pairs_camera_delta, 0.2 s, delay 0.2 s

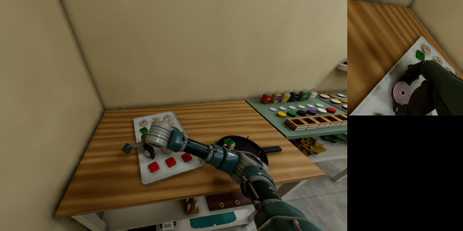R -110 166 597, 1 80 61, -49 -53 70, 46, tips 15 14 125, 24 75 125, 6 76 125, -9 40 66, -22 39 59. Base. Head -14 37. Camera 1373, 0 -79 -61

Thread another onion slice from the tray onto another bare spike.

position x=+0 y=+1 z=+0 rotation rx=-0.1 ry=+0.0 rz=-0.1 grip=-16 thumb thumb_x=+0 thumb_y=+9 thumb_z=-1 index index_x=-1 index_y=-3 index_z=+0 middle middle_x=-1 middle_y=-3 middle_z=-1 ring ring_x=+0 ring_y=+0 ring_z=-3 little little_x=+1 little_y=+0 little_z=-3 | base forward=+0 left=+0 turn_left=+0.0
